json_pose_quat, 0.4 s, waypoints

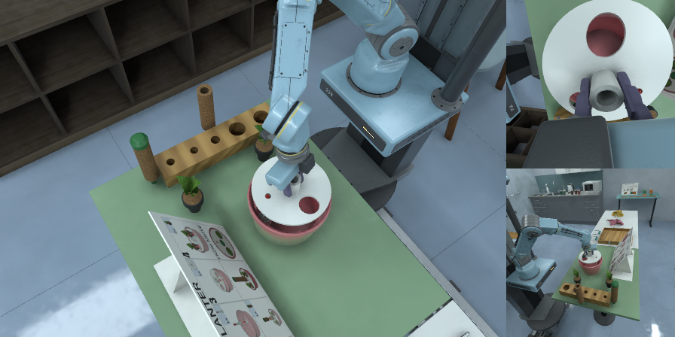R 520 207 172, -9 25 -96, 95 32 0, 35. Camera 882 530 1011, -30 -41 -86, -83 56 2
{"arm": {"position": [0.520, 0.207, 0.172], "rotation": [0.109, -0.580, -0.804, -0.077], "gripper": 0.035}}

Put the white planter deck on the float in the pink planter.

{"arm": {"position": [0.520, 0.208, 0.130], "rotation": [0.106, -0.581, -0.804, -0.072], "gripper": 0.026}}
